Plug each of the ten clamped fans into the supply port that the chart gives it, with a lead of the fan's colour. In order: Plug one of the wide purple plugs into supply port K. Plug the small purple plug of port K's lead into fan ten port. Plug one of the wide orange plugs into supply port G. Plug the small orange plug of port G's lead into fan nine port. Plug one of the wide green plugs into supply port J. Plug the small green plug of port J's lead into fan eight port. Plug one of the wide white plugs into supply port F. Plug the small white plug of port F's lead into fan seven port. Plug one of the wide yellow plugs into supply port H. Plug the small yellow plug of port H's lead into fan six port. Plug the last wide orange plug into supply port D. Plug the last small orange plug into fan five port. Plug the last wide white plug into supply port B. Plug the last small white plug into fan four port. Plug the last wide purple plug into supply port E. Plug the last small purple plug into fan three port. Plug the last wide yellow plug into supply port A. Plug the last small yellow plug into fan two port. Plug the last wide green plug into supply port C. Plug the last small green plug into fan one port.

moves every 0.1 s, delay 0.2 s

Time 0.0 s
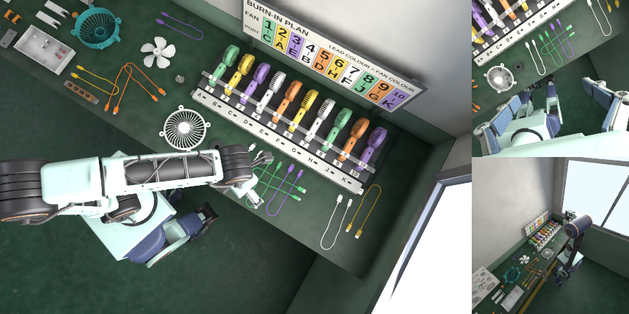C579 R498725276499600500567501426138e417627262

hold
R500500502
R501502508501502501500
R503506518503504501500
R506510530505507502500
R507513542507509504500
R506517555509512506500
R504521566511515508500
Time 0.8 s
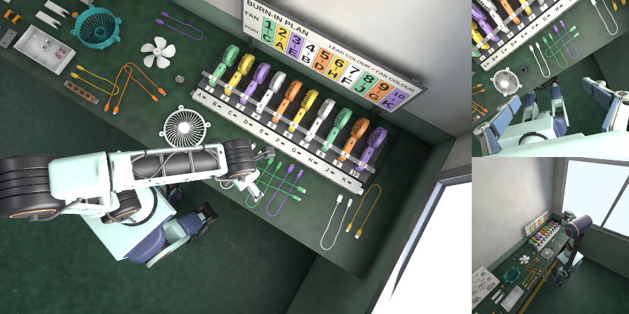C579 R500728286497600505561506421138e423627265

R502523574512518510500
R498525580513520512500
R494527586513523515500e540512523
R489528589512525518500e542516524
R485529590512527522500e542520527
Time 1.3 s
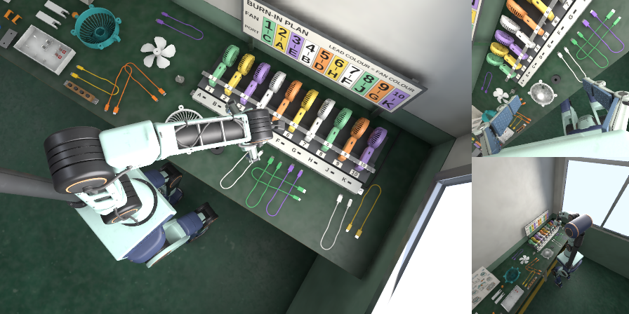C579 R500740324483595527530531410138e443631278

R480528589511528524500e540524529
R478525583508528526500e536526527
R477523577506528527500e533528526
R477522570504527528500e530529524
R477520563503525527500e527529522
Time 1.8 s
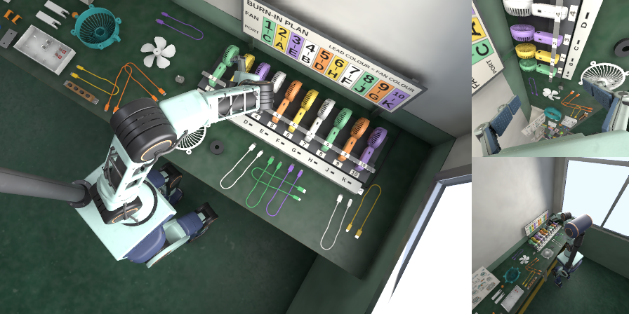C579 R490755370465577553466543416138e464645294

R479518555502523526500
R482516545501520524500
R485513536500517521500
R488511527499514517500
R491508520499510513500
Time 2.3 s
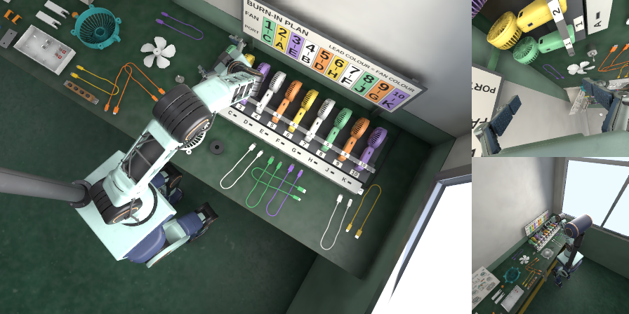C579 R479766400458558570421515441138e475659305

R495505512500506507500
R499502505500503503500
hold
hold
hold
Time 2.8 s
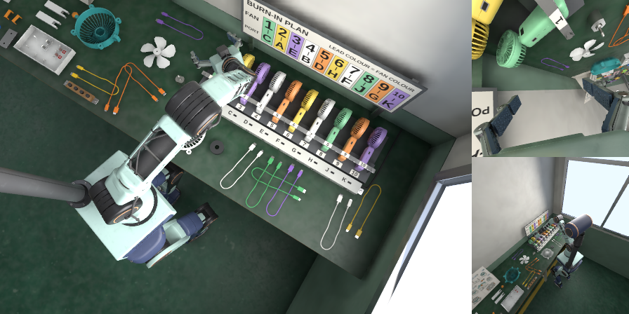C579 R476769408459552575412500452138e477663308

B498503504
B494509513
B490517524
B485523533
B482528540
B480531545
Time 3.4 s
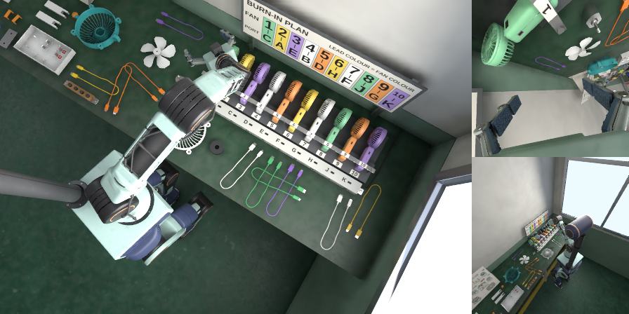C579 R463769412455552573415500447138e467663313

B479532546
B480530543
B482527539
B486522533
B490516524
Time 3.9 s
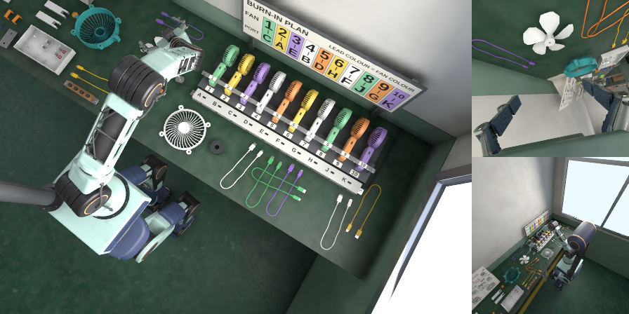C579 R418769422444552564425500434138e438663326

B494510514
hold
hold
hold
hold
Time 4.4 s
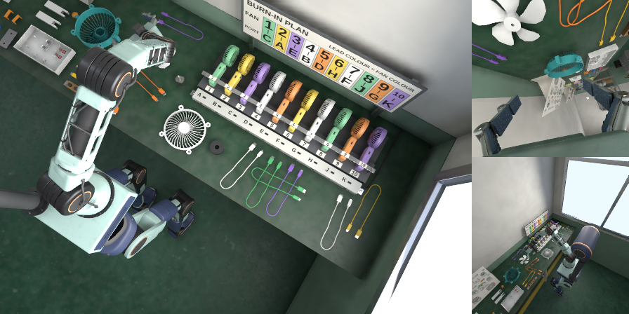C579 R401769424440552561429500430138e430663328

hold
R508500513500500500460
R518500528500500500460
R526500542500500500460
R530500550500500500460
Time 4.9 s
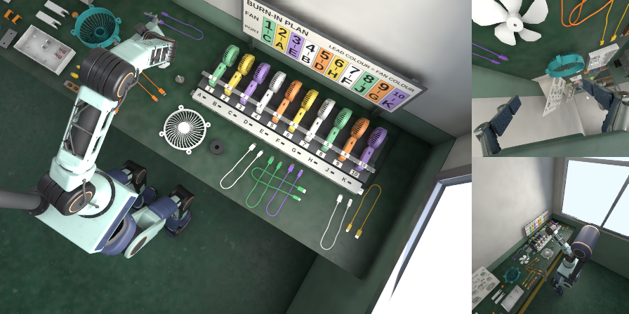C579 R404768428440552561429500430134e431667331

R534501554500501500460
R533506553501501500460
R524521541501501500461
R514536527
R506542512
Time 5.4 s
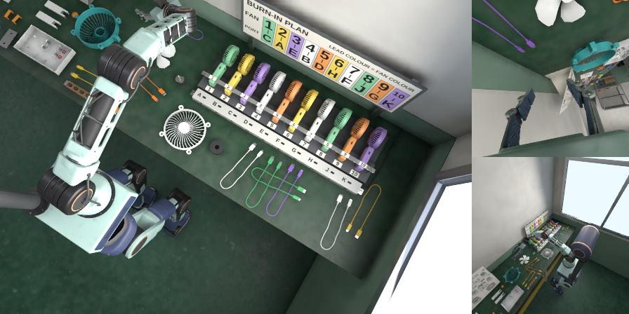C579 R421771455439552560430499429065e431692345

R499539502
R498528498
R498519498
R499511499
R499506499
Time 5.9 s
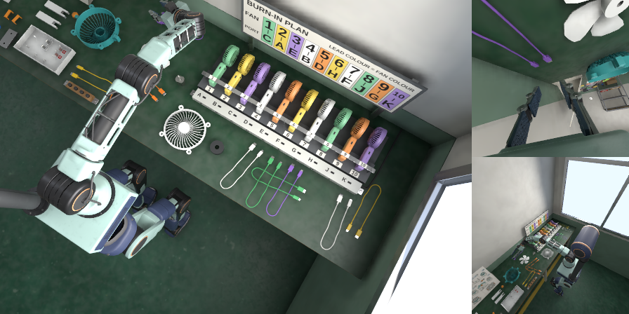C579 R422789459440552561429500430048e432708348

R500502500
hold
hold
hold
hold
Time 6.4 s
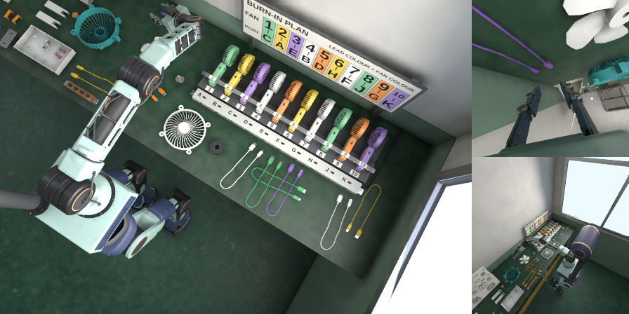C579 R422792458440552561429500430048e432709348

R499510497501495500481
R499521495501490501500
R500527495500492501500
R499524497500496500500
R499515499501498500500
R500512499
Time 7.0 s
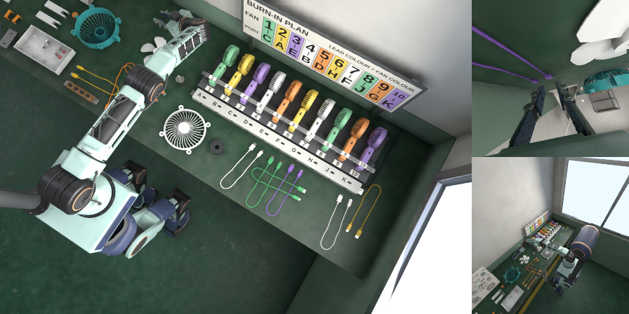C579 R422801457434551555436500423029e431726349

R501507500
R500504500
hold
hold
hold
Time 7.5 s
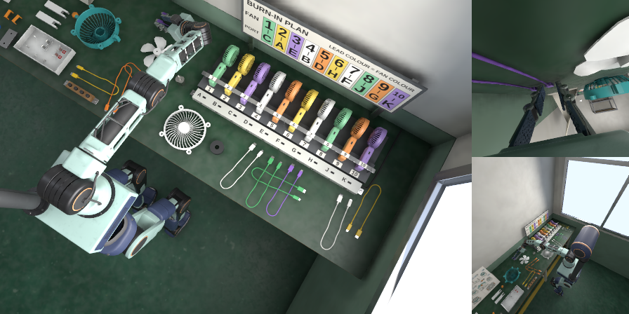C579 R422805456433551554437500422029e430732348

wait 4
R501500500
hold
hold
hold
R500500500500500500470
hold
hold
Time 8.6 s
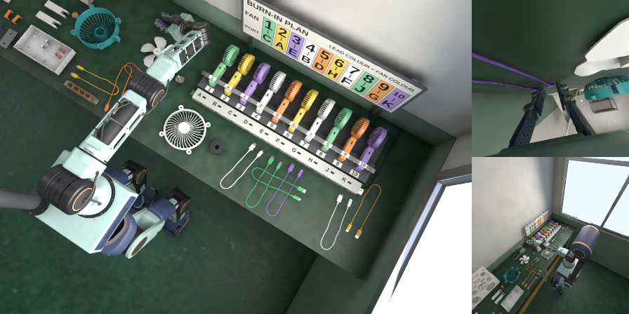C579 R422805457433551554437500422029e430732348

hold
hold
hold
R500492500
R500477500
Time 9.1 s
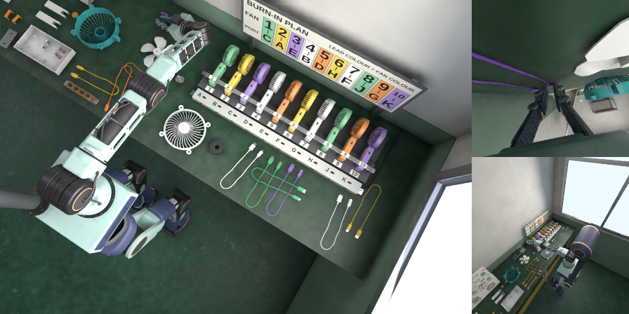C579 R422804457433551554437500422015e430732348

R501460499500498497500
R500450497499494493500
R500443496499488487500
R500439495499483481500
R501435493501480476500
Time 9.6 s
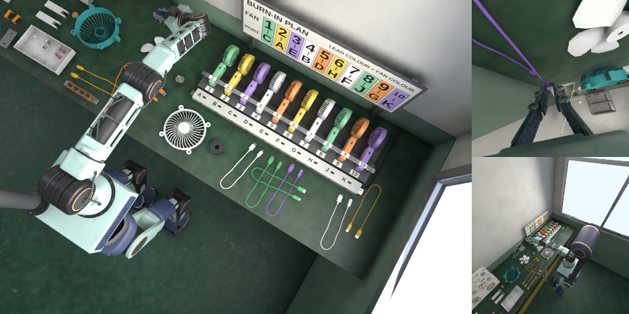C579 R422787456434555551441504419015e430710349

R501434493503479473500
R501433492506479473500
R502432491508480475500
R503433490510482476500
R504433489512483477500e474442480
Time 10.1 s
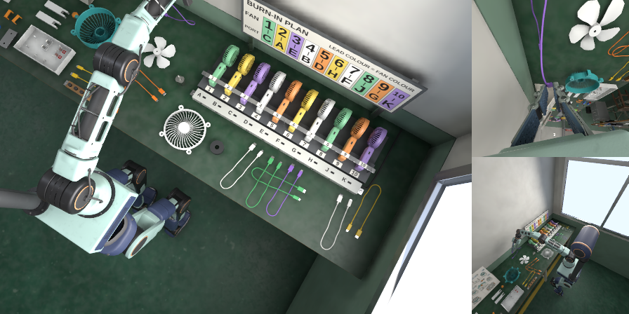C579 R423752452450579534481529406015e419684349

R504433486514483480500e476443473
R506436483515484483500
R510440479515483486500
R512443474514480488500
R513452469510478491500
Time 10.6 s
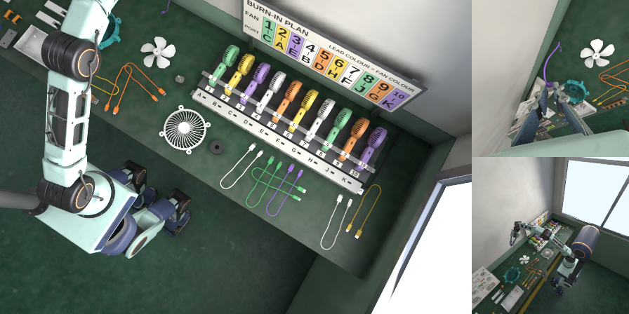C579 R426717445470584544525552418015e409655333

R515464465506477493500
R518475460502476494500
R520485455499476495500
R523493449496477495500
R525497445495477494500
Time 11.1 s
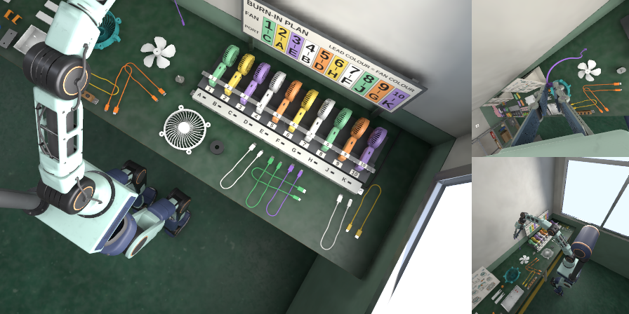C579 R434696426464583542562555445015e415648321

R527497440495476494500
R528498438495477493500
R529498438495477493500
R529498438496477493500
R530498438497477493500
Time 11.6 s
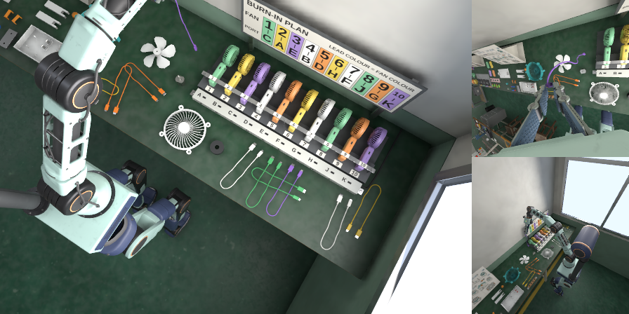C579 R448693396461589521586544473015e420645313

R530498438497477492500
R529497439498477492500
R529497439498477492500
R530497438499477492500
R531497438500477492500
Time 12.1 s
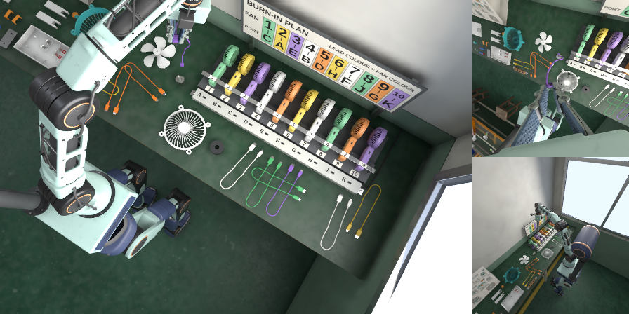C579 R464692363468595504594531512015e420640302

R529497440501478493500
R529497440501478493500
R530497439502477493500
R530497439503477493500
R529497441503477493500
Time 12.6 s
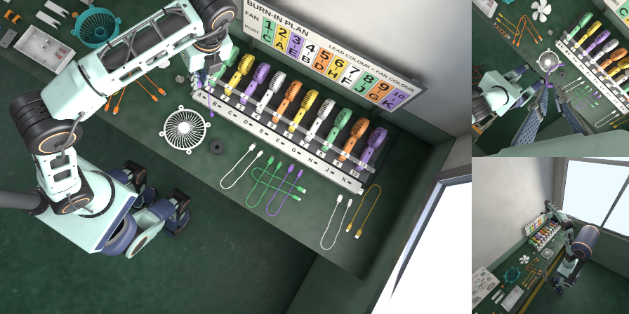C579 R480690330482598496584518551015e416634289

R528496443504477494500
R525496447504479495500
R523497453504482495500
R520498459503485496500
R517498464502489497500
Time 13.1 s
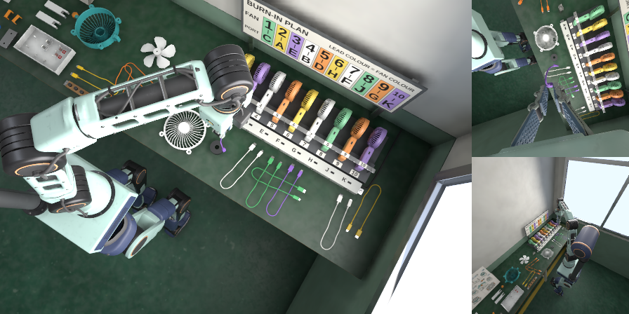C579 R494688299493600500558504581015e415632279

R514499470501494499500
R512500475
R509500481
R506500488
R503500494
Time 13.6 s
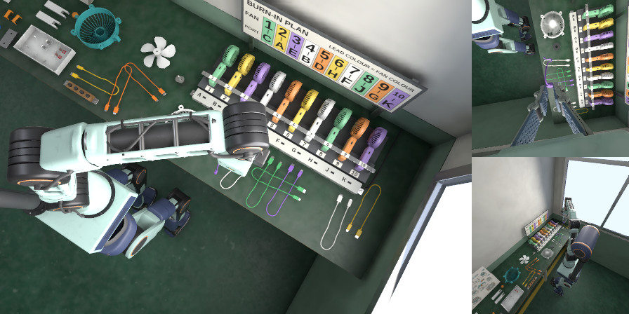C579 R503687282496600503546500589015e419634275

hold
hold
hold
hold
R500500500
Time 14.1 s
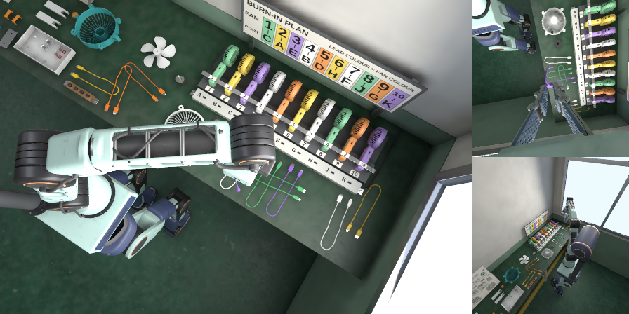C579 R504687280496600502546500589015e420634275

hold
hold
B500497500
B500493500
B500489500
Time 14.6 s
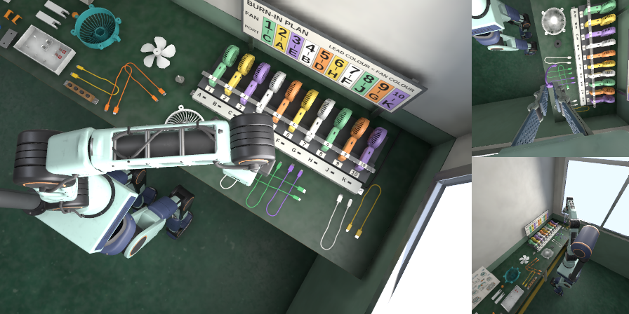C579 R504687280496600502546500589015e420634275

B500485500
B500481500
B500476500
B500473500
B500471500
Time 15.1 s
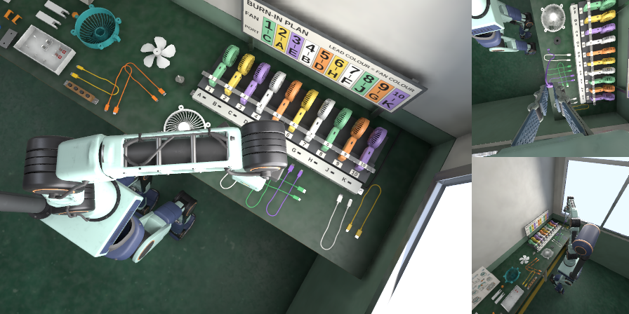C579 R510687276496600502546500589015e428634270

B500468500
B500466500
B500463500
B500463500
B500462500
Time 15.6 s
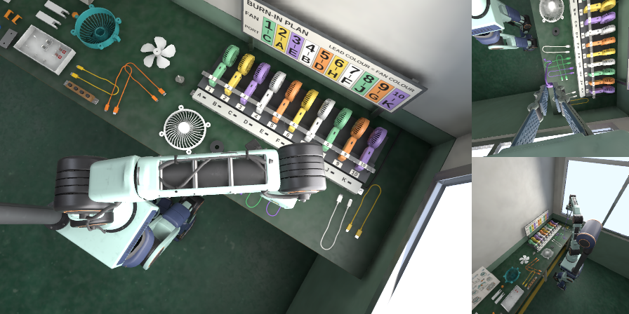C579 R525687267496600502546500589015e443634261

B500462500
B500462500
B500464500
B500466500
B500468500
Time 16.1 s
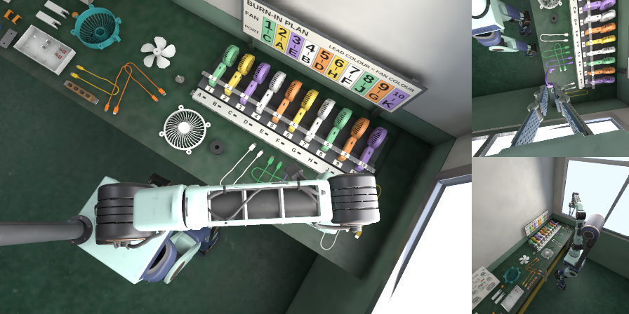C579 R542688256496600503546500589015e460634250

B500471500
B500474500
B500477500
B500480500
B500485500
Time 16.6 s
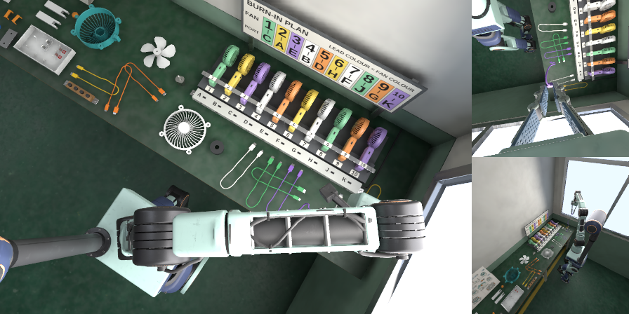C579 R556687247496600503546500589015e473634242

B500489500
B500494500
hold
hold
hold
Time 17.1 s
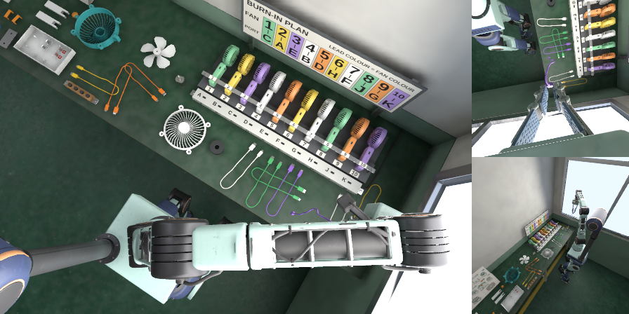C579 R561688244496600503546500589015e478634239

hold
hold
hold
hold
hold
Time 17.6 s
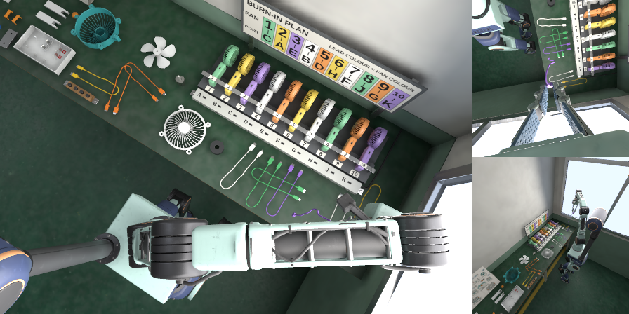C579 R561687244496600502546500589015e478634239

hold
hold
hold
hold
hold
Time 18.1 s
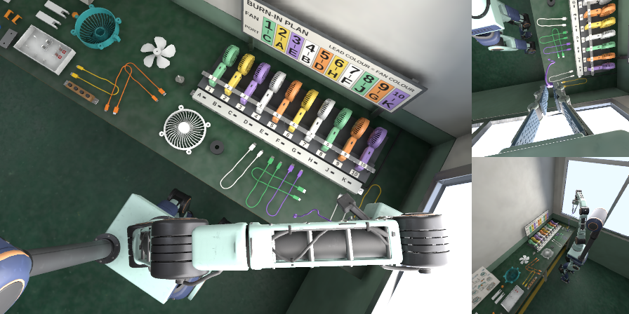C579 R561687244496600502546500589015e478634239

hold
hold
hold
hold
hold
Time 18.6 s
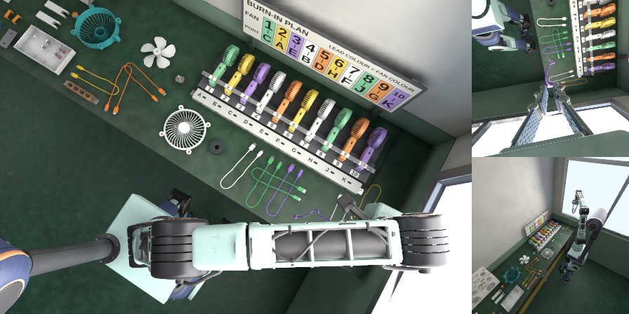C579 R561687244496600502546500589015e478634239

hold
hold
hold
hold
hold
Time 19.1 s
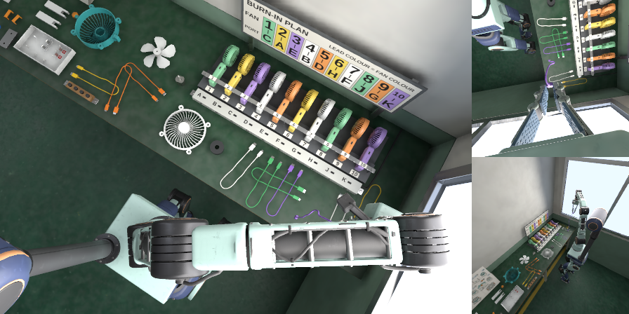C579 R561687244496600502546500589015e478634239

R509512497501500502500
R517525494502499504500
R517540494503498506500
R509548497503498506500
R503553500504498507500
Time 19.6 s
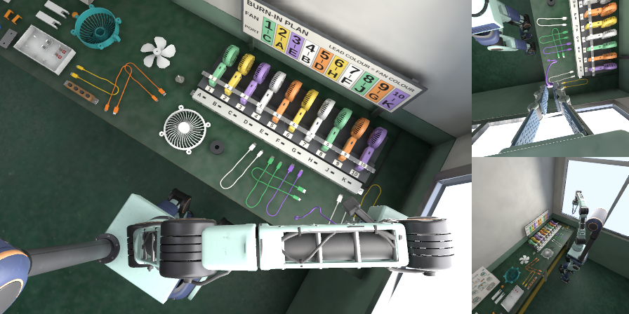C579 R566695242491600504545500589015e486638238

R504554502504500507500
R515553506505508505500
R527549512507517503500
R537544516508523501500
R541541518508527499500
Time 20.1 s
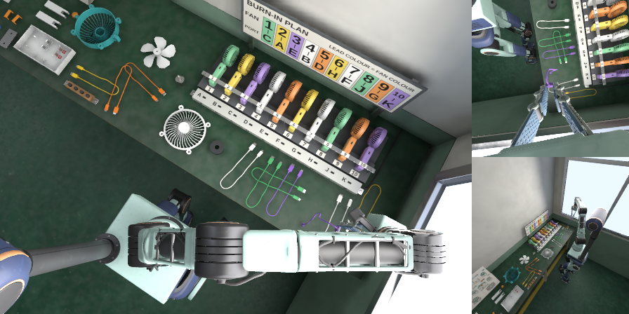C579 R571723244480597514551498586015e499647237

R540540520507529498500
R536540521506529499500
R531541523506531500500
R525541525506532502500
R517539526505531504500
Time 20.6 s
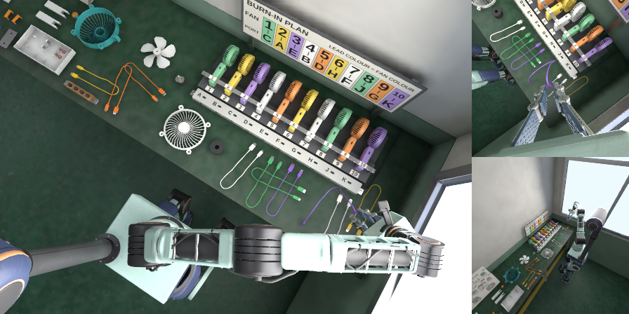C579 R591746254491594533586491550015e512660236

R511538527505531505500
R507536527505531506500
R504536528506530506500
R503536528508530506500e502505512
R502535526508529505500
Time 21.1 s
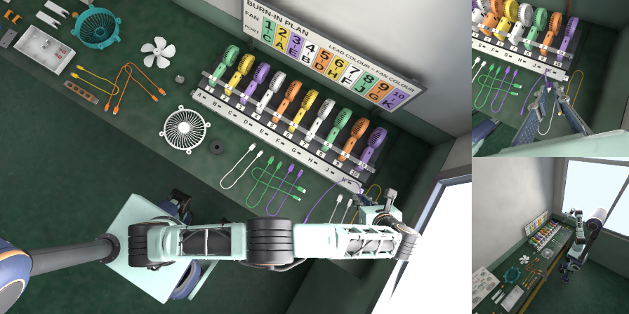C579 R598767268504590543600498493015e516666241

R502535522507525504500
R502533517505519502500
R501527510503511501500
R500519504501504500500
R500512501501501500500
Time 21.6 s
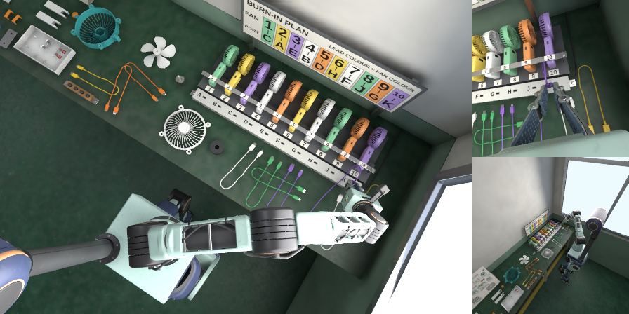C579 R599786280518586549587509452015e519670245

R500507500
R500504500
hold
R500501500
hold
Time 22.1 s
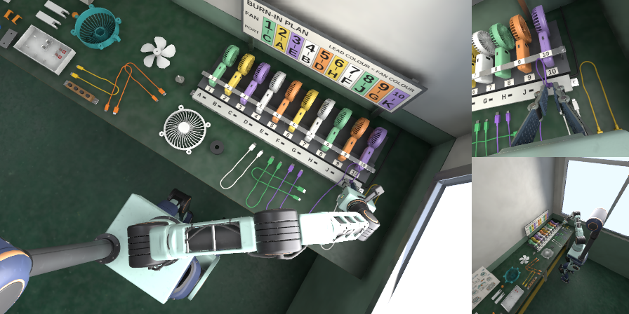C579 R599792281519585549586510450015e521673244

hold
hold
hold
hold
hold
